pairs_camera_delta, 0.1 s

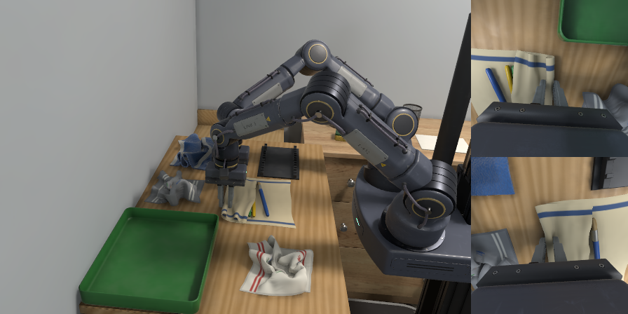R -17 78 1347, -2 89 45, 99 8 -11, 15. L -28 133 1237, -2 89 45, -99 -8 11, 15. Base. Camera 706, 2 -89 -46

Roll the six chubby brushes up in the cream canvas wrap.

R: position x=+0 y=+0 z=+0 rotation rx=+0.0 ry=+0.0 rz=-0.1 grip=+15 | L: position x=+1 y=+0 z=+0 rotation rx=+0.0 ry=+0.0 rz=-0.1 grip=+15 | base forward=+0 left=+0 turn_left=+0.0
